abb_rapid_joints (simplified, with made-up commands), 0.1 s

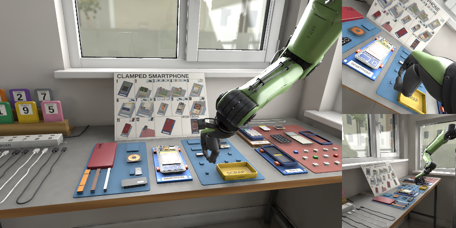R joints -47 48 130 -94 123, 177 -408 53, 0 0 -100, 0 -100 0, 1, tips 18 35 106, 18 56 108, 6 45 63, -10 43 56. Torso joints 745. Base. Camera 383 94 375, -16 -93 -32, -99 17 2
MoveAbsJ [-47.2,48.0,130.1,-94.1,123.0], v10, fine, tool0;
g_MoveTo 0.8;
Set_thumb [17.8,34.5,106.3];
Set_index [18.5,56.0,108.4];
Set_middle [6.4,44.6,63.2];
Set_ring [-10.0,43.1,55.7];
Set_torso [744.9];
Set_base [0.0,0.0,0.0];

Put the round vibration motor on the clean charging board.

MoveAbsJ [-42.0,45.4,126.5,-94.1,118.4], v300, fine, tool0;
g_MoveTo 0.0;
Set_thumb [17.7,38.7,104.1];
Set_index [19.1,51.2,105.9];
Set_middle [6.4,44.7,63.1];
Set_ring [-10.0,42.7,56.1];
